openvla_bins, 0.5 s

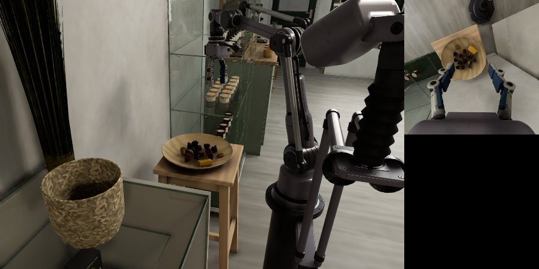R 57 -204 1184, 2 94 34, -58 29 -76, 75. Camera 1464, 3 -90 -44

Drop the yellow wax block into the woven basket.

104 201 176 112 188 139 180
